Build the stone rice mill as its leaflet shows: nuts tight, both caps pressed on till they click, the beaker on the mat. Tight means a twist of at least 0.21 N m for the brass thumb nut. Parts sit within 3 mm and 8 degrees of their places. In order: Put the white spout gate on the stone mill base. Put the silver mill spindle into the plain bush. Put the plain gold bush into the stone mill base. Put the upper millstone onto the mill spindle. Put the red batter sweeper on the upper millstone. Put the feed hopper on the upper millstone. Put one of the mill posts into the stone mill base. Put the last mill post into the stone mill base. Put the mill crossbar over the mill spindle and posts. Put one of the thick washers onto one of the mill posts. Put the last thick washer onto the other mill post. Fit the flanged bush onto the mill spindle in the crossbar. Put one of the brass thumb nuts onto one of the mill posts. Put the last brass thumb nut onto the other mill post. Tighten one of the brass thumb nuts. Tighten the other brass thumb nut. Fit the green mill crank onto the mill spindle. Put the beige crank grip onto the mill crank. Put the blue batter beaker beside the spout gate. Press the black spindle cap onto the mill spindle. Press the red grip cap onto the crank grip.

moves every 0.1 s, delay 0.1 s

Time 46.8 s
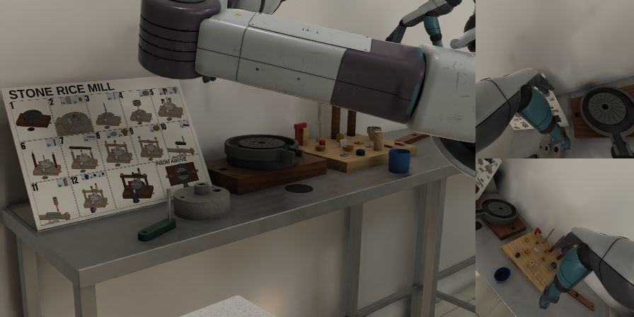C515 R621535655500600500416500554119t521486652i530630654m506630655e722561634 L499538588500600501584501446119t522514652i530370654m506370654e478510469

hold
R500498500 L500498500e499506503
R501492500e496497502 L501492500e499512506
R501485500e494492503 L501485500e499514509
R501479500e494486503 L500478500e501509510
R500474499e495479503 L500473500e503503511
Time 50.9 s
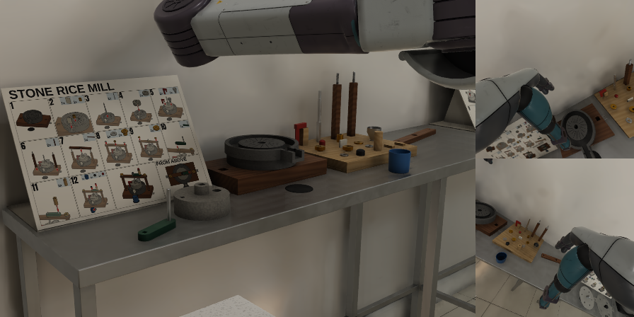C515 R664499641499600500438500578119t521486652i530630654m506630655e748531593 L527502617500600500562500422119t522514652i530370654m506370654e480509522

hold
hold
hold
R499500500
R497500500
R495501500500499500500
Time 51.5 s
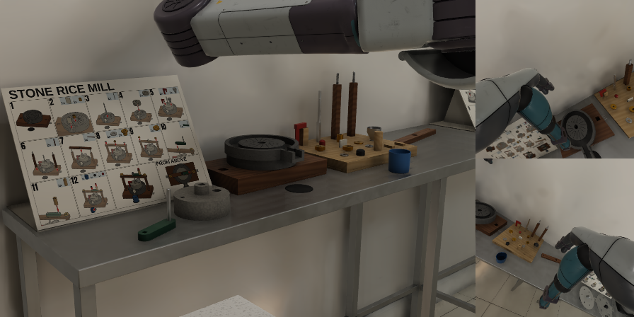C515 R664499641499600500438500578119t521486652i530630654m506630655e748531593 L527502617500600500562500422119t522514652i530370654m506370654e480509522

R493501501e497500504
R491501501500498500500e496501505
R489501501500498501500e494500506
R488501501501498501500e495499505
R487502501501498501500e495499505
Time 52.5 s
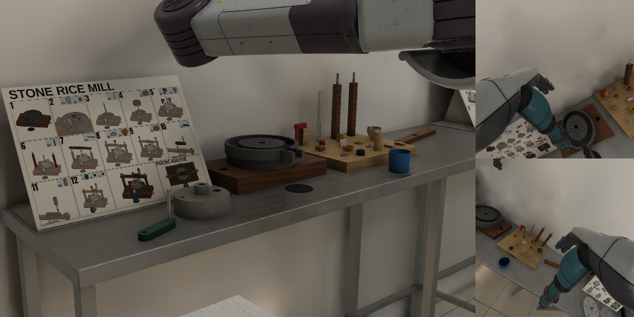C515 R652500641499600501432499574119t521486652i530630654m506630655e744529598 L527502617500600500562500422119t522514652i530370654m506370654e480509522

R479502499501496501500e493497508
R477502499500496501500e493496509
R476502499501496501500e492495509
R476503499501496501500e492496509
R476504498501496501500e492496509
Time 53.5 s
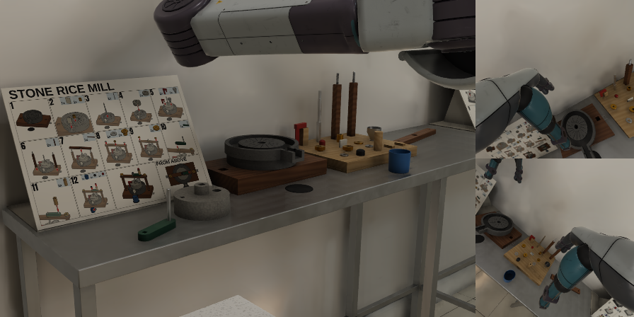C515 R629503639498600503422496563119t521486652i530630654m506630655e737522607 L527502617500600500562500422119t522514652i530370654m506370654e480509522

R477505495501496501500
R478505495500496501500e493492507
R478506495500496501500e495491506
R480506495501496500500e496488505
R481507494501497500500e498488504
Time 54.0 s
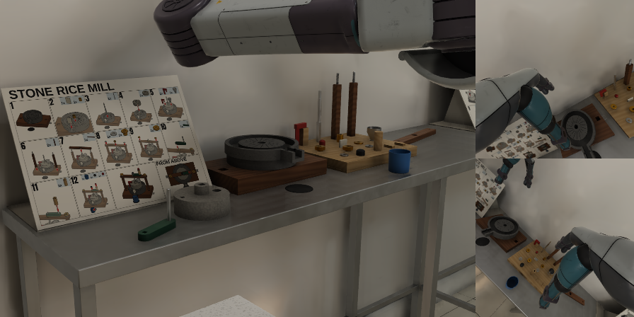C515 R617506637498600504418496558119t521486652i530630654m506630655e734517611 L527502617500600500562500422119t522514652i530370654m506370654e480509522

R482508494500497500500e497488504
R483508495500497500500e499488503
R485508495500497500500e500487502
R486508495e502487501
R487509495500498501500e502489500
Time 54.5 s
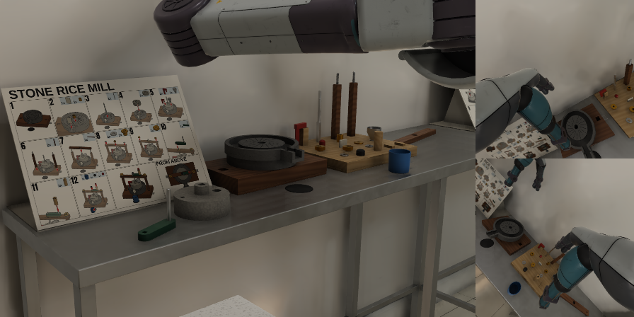C515 R609509634499600505415497553119t521486652i530630654m506630655e732511613 L527502617500600500562500422119t522514652i530370654m506370654e480509522

R488509496500498501500e503488499
R490510496500498500500e501489500
R491509496500498500500e500488500
R492509496e502489499
R493509496499499500500e503490499
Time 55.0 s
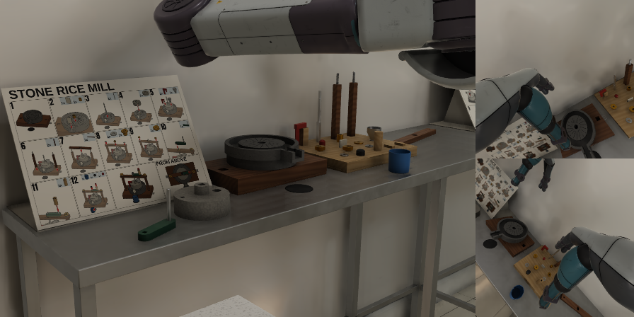C515 R603515632500600505413497550119t521486652i530630654m506630655e732506614 L527502617500600500562500422119t522514652i530370654m506370654e480509522

R494509496499499500500e503492499
R495509497e501493499
R496508498500499500500e503491498
R496509497499499500500e504492498
R497508497e504494498
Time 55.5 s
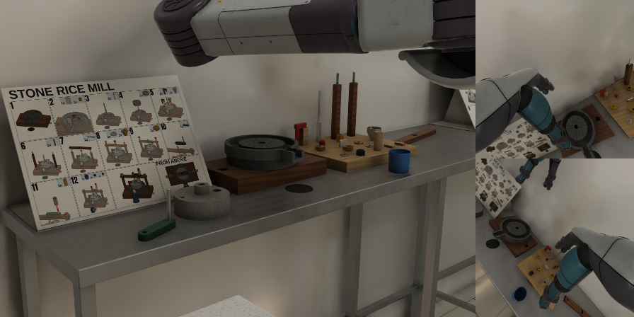C515 R600519630500600504413498549119t521486652i530630654m506630655e732502614 L527502617500600500562500422119t522514652i530370654m506370654e480509522

R497508498e504493498
R498507498e503494498
R498507498499499500500e504494498
R499507498
R499506499
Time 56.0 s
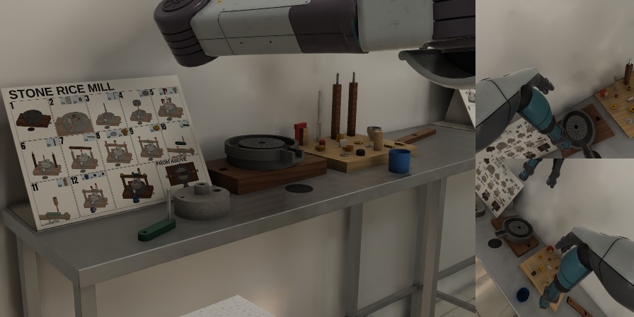C515 R598523629500600503412499548119t521486652i530630654m506630655e733498613 L527502617500600500562500422119t522514652i530370654m506370654e480509522

R499506499499500501500
R499505499e503496498
R500504499e502495498
R500503499e500495499
R500503499
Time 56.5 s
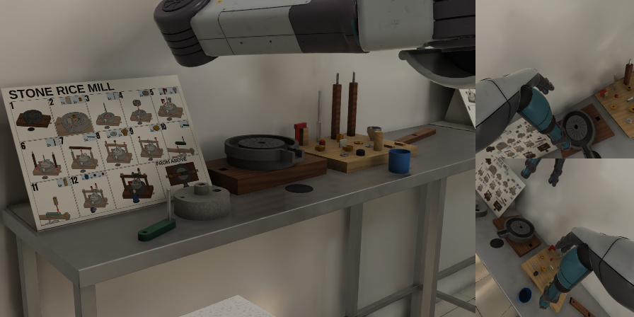C515 R598526628499600501412499547119t521486652i530630654m506630655e734497612 L527502617500600500562500422119t522514652i530370654m506370654e480509522

R500502500499500500500
hold
hold
hold
R496508505501502500500t500502501i500498501m500497500 L494506492501501501500t500498501i500502501m500503500e489498485
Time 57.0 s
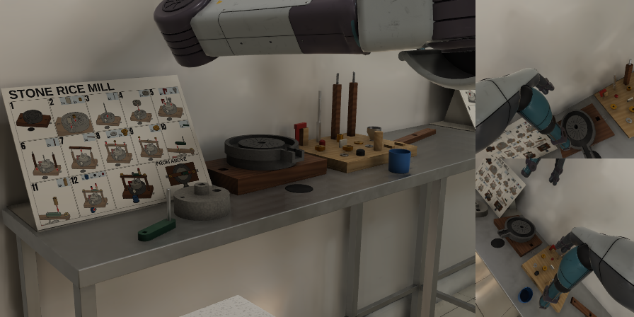C515 R598527628500600500412499547119t521486652i530630654m506630655e735497612 L527502617500600500562500422119t522514652i530370654m506370654e480509522

R493518512501504500500t500506501i500494501m500494500 L487512483503502501500t500494501i500506501m500506500e478495467
R488530519500506500500t500509501i500491501m500491500 L477519472505502502500t500491501i500509501m500509500e466490445
R485536524500507500500t500510501i500490500m500489500 L471523466507503502500t500490501i500510500m500511500e462487430
R483541527501508501500t500511500i500490500m500489500 L468528461507504502500t500490500i500510500m500511500e465500425
R484543529501508501500t500511500i500490500m500489500 L469530460507504501500t500489500i500510500m500511500e474519429
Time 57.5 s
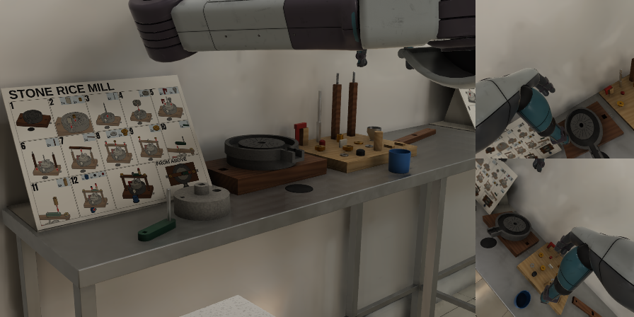C515 R594537635500600500416499553105t522495653i530620655m506621654e731499615 L519509608497600507559507420105t522505653i530380655m506379654e469506504

R484543530501508501500t500511500i500490500m500489500 L470530460507504501500t500489500i500510500m500511500e481533431
R484544531501508501500t500511500i500489500m500489500 L469529461508504502500t499489500i500511500m500511500
R483544530501509500500t500511500i500489500m500489500 L468530460507504502500t499489500i500511500m500511500
R483543529502509500500t500510500i500489500m500489500e477512513 L468529460507504502500t500490500i500511500m500511500
R483543529502509501500t500510500i500489500m500488500e478512512 L468530460507504502500t500490500i500511500m500512500
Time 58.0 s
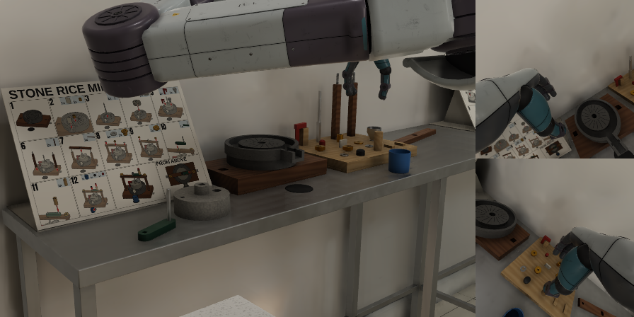C515 R586558649499600501424499565071t522512653i530603655m506604654e722505620 L504524589494598520553520418072t521488653i530396655m506396654e459518468

R484543530502508501500t500509500i500489500m500488500 L468530460508504503500t500491500i500505500m500505500
R484543529501508501500t500509500i500489500m500488500 L469530460507504503500t500493500i500505500m500505500
R485540527501508501500t500509500i500489500m500489500 L469528461507504502500t500498500i500503500m500503500e514492415
R488537521501506501500t500509500i500488500m500489500 L471527464507503502500t500502500i500501500m500501500e516485420
R492531514501504501500t500510500i500494500m500495500 L473526466507503502500t500495499i500505499m500502499
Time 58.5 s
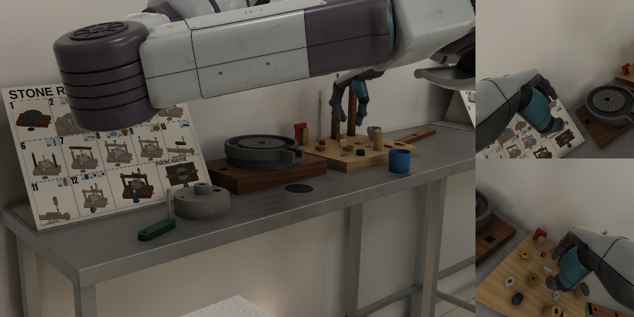C515 R577579663498600502434498575040t522526653i530587655m506586655e711512626 L488538570491594532546533417049t521477653i530407655m506407654e462521426

R497525507501502500500t500510500i500494500m500495500 L478522471506503501500t500499500i500501500m500501500
R499517504t500507498i500493498m500496499 L482517477505502501500t500497500i500503500
R500512501t500499500i500498500m500498500 L487512484t500501500i500499500
R500507500t500501500m500499500 L491508490502501501500i500499500
R500503500t500503500i500499500m500499500 L495504495501501500500
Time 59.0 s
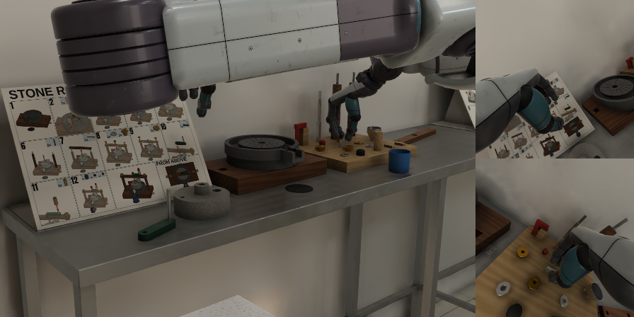C515 R575590667498600502437497577018t522538653i530576654m506578654e707517627 L478547558489591541542541419045t521475653i530410655m506409654e470513400

R500502500t501517496i500489497m500494498
Rt500501500i500501500m499500500
Ri500503501m500501501
Rt499493502m500503501
hold
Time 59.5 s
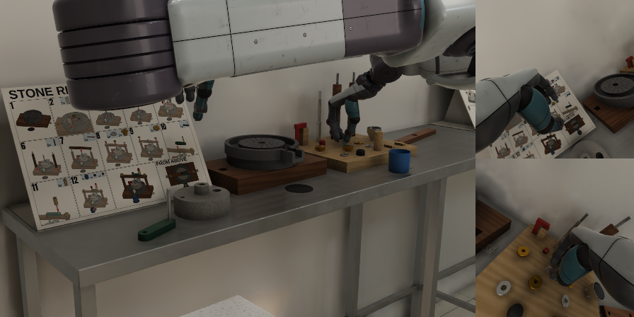C515 R575591667498600503437497577013t522542652i530575654m505576654e707517627 L476549556490590542541542419046t521476653i530409655m506409654e471511398

Ri500501500
R500501500t500502500i500497500m500497500
R500504498t500505500i500494500m500495500
R499507497501499500500
R499507498t500504500i500494500m500495500
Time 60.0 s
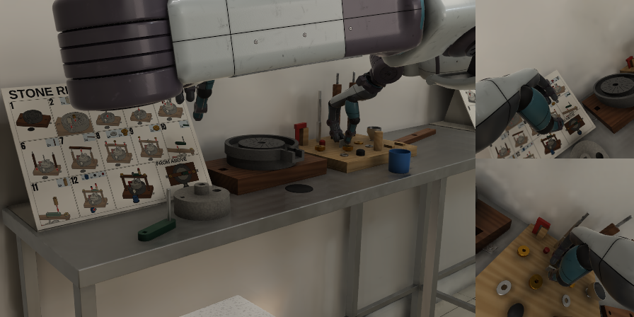C515 R575592667498600503437497577011t521542653i530573655m506574654e707518627 L476549556490590542541542419046t521476653i530409655m506409654e471511398

R500505500t500504500i500494500m500495500
Rt500504500i500494500m500495500
Rt500501500i500498499m500495500
Rt500502499i500497498m500500499
Rt501508497i500494497m500499498
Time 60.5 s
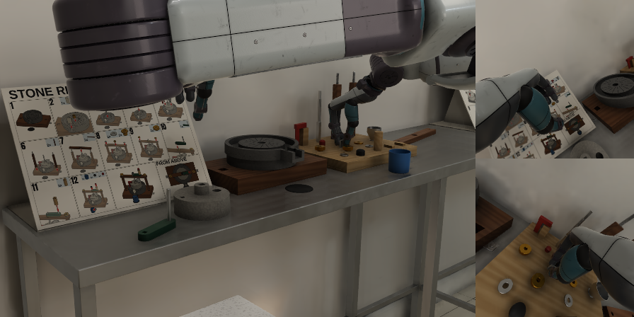C515 R575594667498600504436496577003t521544654i530568655m506568655e707519627 L476549556490590542541542419046t521476653i530409655m506409654e471511398

Rt501514496i500490497m500498498
Rt501514496m500496499
Rt501513496i499490497
Ri499490496m501496498
hold
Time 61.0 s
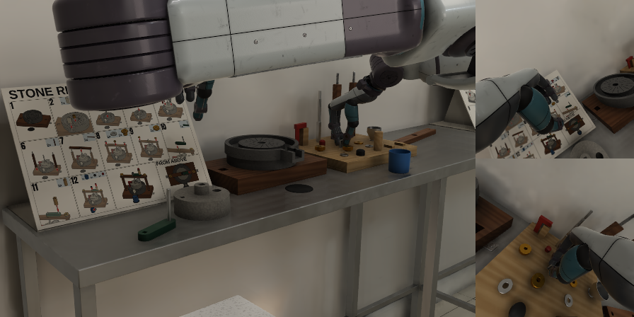C515 R575594667498600504436496577001t522546653i530567655m505568655e707519627 L476549556490590542541542419046t521476653i530409655m506409654e471511398

R500491500
R500480499
R496473494e499489502
R491477485e496491503
R482482472e490497505
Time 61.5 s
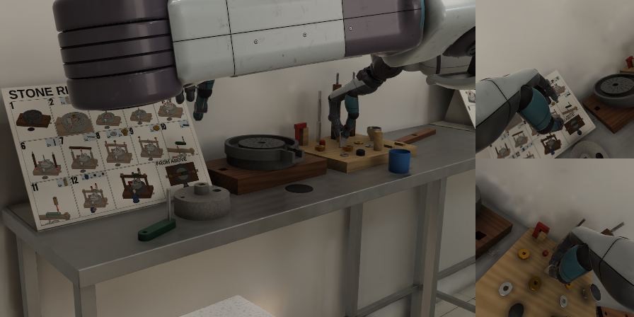C515 R574587665498600504436496577001t522546653i530567655m506568654e707516627 L477549556490590542541542419046t521476653i530409655m506409654e471511398

R475486461500500500500e482501507
R470488453e476504509
R469487450e471503510
R468487449e466504511
R468486449e463503511
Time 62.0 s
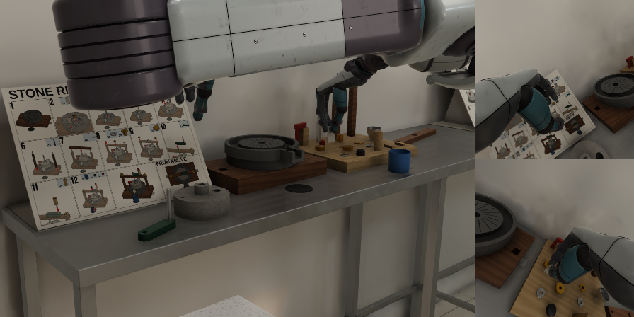C515 R561579644497600504436495577001t522546653i530567655m506569654e698517631 L476549556490590542541542419046t521476653i530409655m506409654e471511398

R469487450e459504510
R469486450e456504509
R469487449e452504508
R468487449500501500500e448503507
R468486450e446502505 L500500500
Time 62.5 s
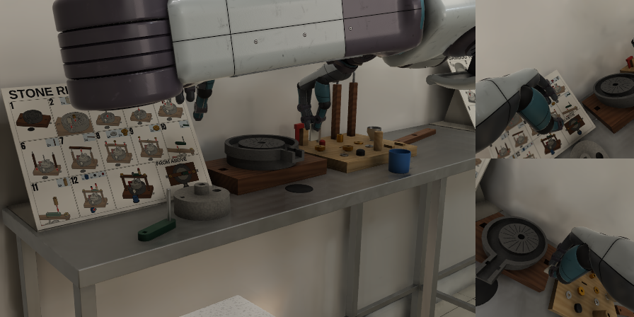C515 R546572619497600504436495577001t522546653i530567655m506569654e678518635 L476549556490590542541542419046t521476653i530409655m506409654e471511398

R469487451e445502503
R473488455e449501501
R477491461e455501499
R482494471e465501498
R487498479
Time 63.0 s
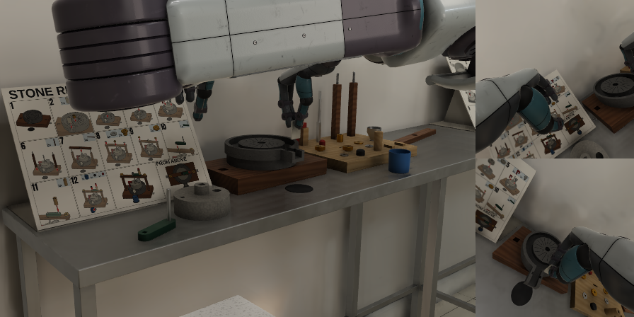C515 R533567597497600504437495577001t522546653i530567655m506569654e652519636 L476549556490590542541542419046t521476653i530409655m506409654e471512398

R493505489
R497511495
R500512499499500500500
R500508500
R500504501
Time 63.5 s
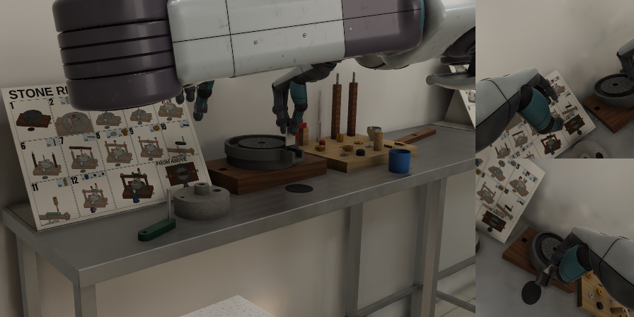C515 R530570592497600504437496577001t522546653i530567655m506569654e645522635 L476549556490590542541542419046t521476653i530409655m506409654e471512398

R500503500
R500502500
R500502500
hold
Rt502513496
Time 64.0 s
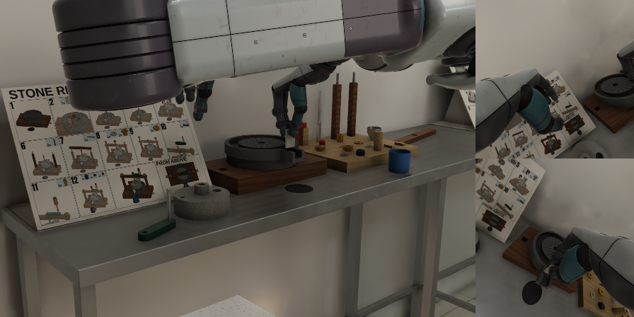C515 R530571593497600503437496577001t522546653i530567655m506569654e646523635 L476549556490590542541542419046t521476653i530409655m506409654e471512398

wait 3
R501500501497501499500
R502501502496502499500
R502501502497502499500
R501502501
R499502500
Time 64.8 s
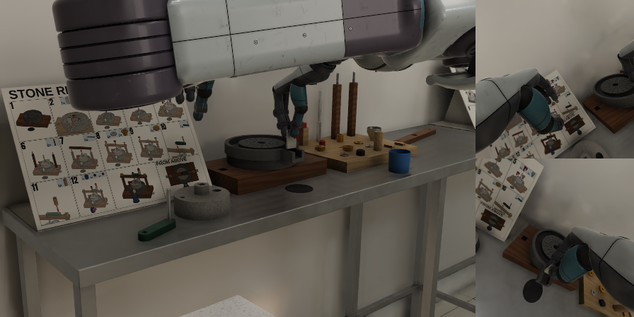C515 R531572593499600500438499579001t522546653i530567655m506569654e647523635 L476549556490590542541542419046t521476653i530409655m506409654e471512398

R499503500
R500503500
R500504500
R500505500e500499500
R500506500
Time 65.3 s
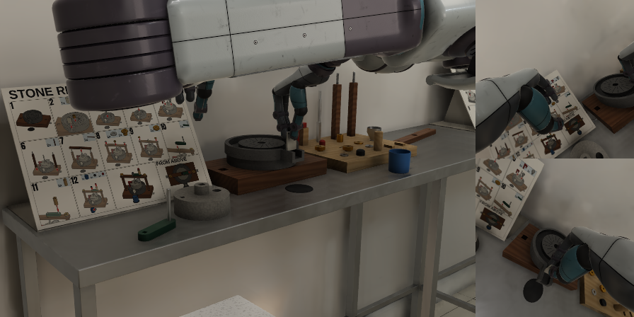C515 R531573593499600500438499579001t522546653i530567655m506569654e646524635 L476549556490590542541542419046t521476653i530409655m506409654e471512398

R500506500
R500507500
R500506500
R500506500
R500504500
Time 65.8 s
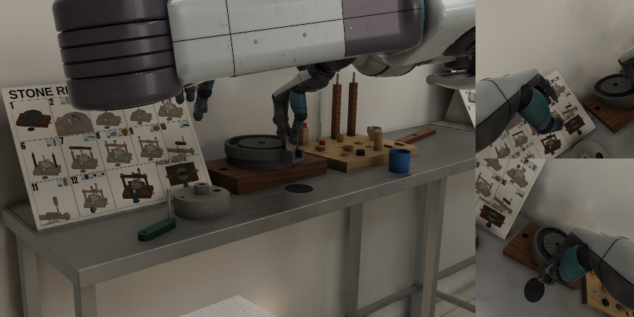C515 R531576593499600500438499579001t522546653i530567655m506569654e647525635 L476549556490590542541542419046t521476653i530409655m506409654e471511398

hold
hold
R500501500t502508497i500494498m500498499
R499500500t500501500i500499500m500499500
R499499500t500499500i500501500m500501500
hold
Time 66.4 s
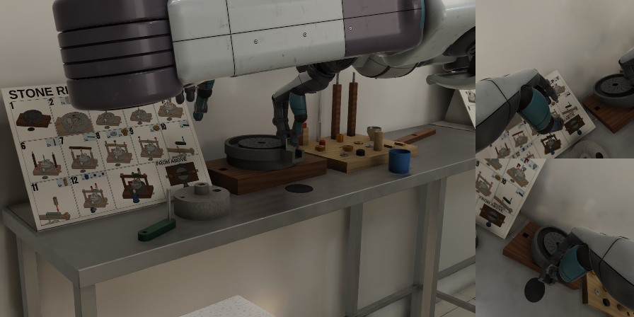C515 R531576593499600500438499579003t522545653i530568655m506569654e647526635 L476549556490590542541542419046t521476653i530409655m506409654e471511398

Rt500500499i500501500m500501500
Rt500499500i500501500m500502500
Rt500496500i500504500m500504500
Rt500492500i500510499m500508500
Rt500490500i500512499m500511500
R500496500t500499500i500503500m500502500
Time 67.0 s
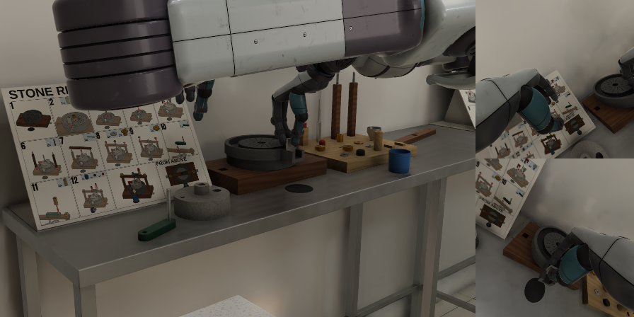C515 R531576593499600500438499579015t521539653i530574654m506575654e646526635 L476549556490590542541542419046t521476653i530409655m506409654e471511398

R500487500t500499500i500502500m500501500
R500480500t500498500i500503500m500502500
R500479500t500497500e497487502
R500484500
hold
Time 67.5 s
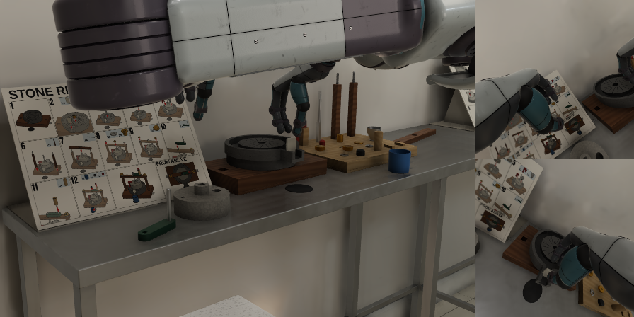C515 R531569593499600500438499579026t521535653i530581654m506581654e646523635 L476549556490590542541542419046t521476653i530409655m506409654e471511398

R500498500
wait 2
Ri499501501
Rt500491502i499511503m500493496
Rt500475503i496526503m501479477
Rt500461501i494536500m501476458
Rt500461497i493533497m502482449
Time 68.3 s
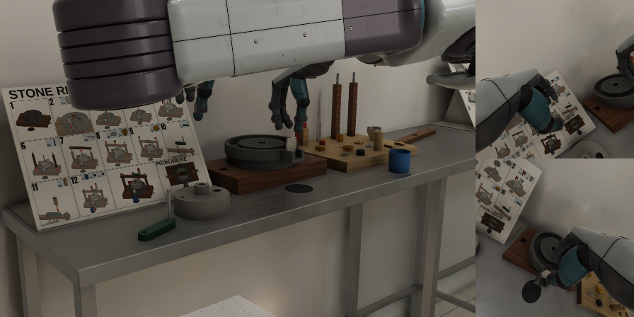C515 R531568593499600500438499579037t521526655i529593657m507573648e646521636 L476549556490590542541542419046t521476653i530409655m506409654e471511398

Rt500474496i495523495m501493466
Rt500487497m501498481
hold
Rm500500496
Rm500500498
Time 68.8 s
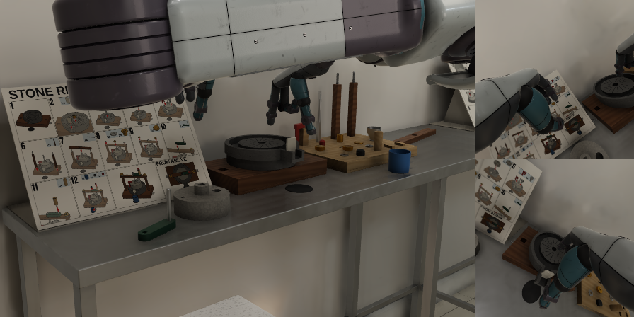C515 R531568593499600500438499579085t521487652i522629653m508554595e646521636 L476549556490590542541542419046t521476653i530409655m506409654e471511398

hold
hold
R505502510502496500500t500507502i499492502
R511503522504492499500t500510502i499488502
R520505536505487499500t500513501i500486501e546491504
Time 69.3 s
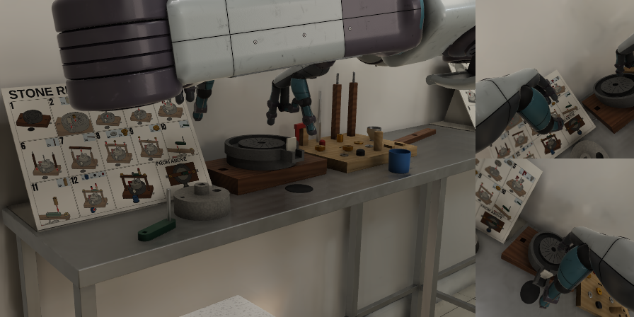C515 R531568595499600502436498577081t521489653i521625654m508554593e647521636 L476549556490590542541542419046t521476653i530409655m506409654e471511398

R524506545506484499500t500512500i500488500e557489503
R527508550508482499500t500509500i500490500e563489500
R528508551508481499500t500509500i500490500e562490496
R528508551508481499500t500510500i500489500e560492493
R528509552508481499500t500510500i500489500e555492491
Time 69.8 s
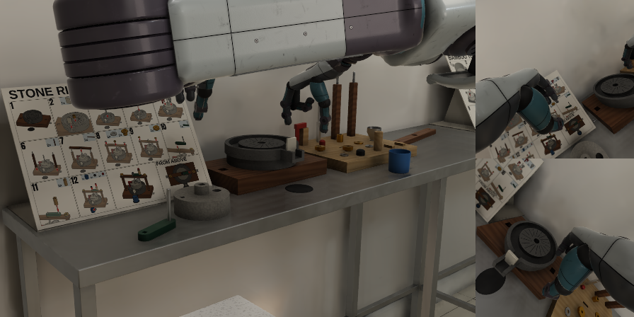C515 R543572618500599514417492555054t522506654i521606655m508554593e673516636 L476549556490590542541542419046t521476653i530409655m506409654e471511398

R528509552508481499500t500510500i500489500e551490490
R529509552507481499500t500510500i501489500
R529508552507481498500t500509500i501489500
R528508552508481499500t500509500i501490500
R528508552508481499500t500510500i500495500e532489489
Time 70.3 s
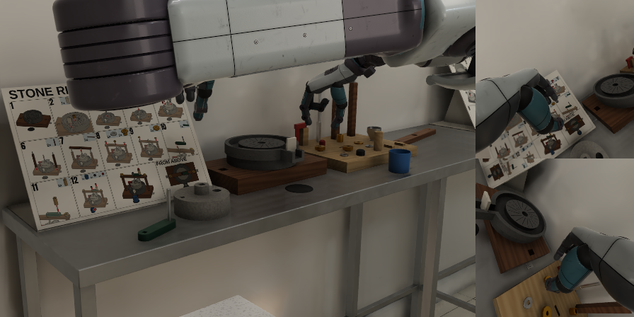C515 R557576644496596526403490523031t521521654i522589655m508554593e697512632 L477549556490590542541542419046t521476653i530409655m506409654e471512398

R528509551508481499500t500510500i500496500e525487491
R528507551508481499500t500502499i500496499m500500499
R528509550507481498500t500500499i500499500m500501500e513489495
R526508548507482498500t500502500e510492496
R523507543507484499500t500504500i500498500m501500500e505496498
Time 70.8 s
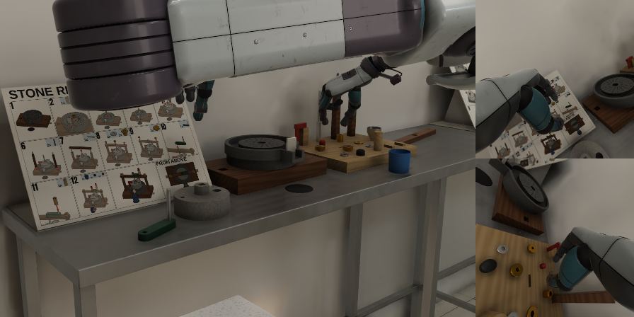C515 R570580670488592537401491489021t521528653i523584654m508554592e709506627 L476549556490590542541542419046t521476653i530409655m506409654e471511398

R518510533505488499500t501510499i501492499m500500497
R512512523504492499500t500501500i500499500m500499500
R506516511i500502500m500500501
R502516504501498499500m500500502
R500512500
